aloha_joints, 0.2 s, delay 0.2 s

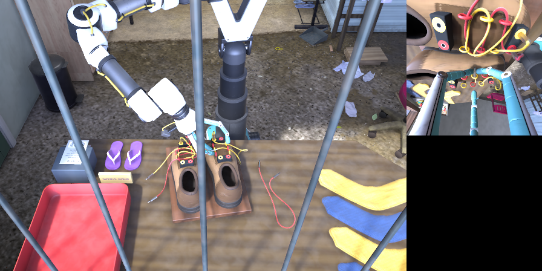R joints 92 64 -113 100 -68 52 46, 489 -179 908, 3 46 -89, -93 33 14, 40, tips 0 -8 201, 9 7 200, -52 30 200. Torso joints 398. Base. Camera 1298 -304 1835, -69 8 -72, 14 99 -2
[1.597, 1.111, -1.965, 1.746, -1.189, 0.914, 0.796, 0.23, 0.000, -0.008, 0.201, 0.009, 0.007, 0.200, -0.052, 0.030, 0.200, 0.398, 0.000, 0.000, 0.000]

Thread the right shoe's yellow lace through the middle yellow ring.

[1.596, 1.108, -1.966, 1.746, -1.189, 0.913, 0.797, 0.14, 0.000, -0.008, 0.197, 0.001, -0.004, 0.197, -0.053, 0.030, 0.199, 0.397, 0.000, 0.000, 0.000]
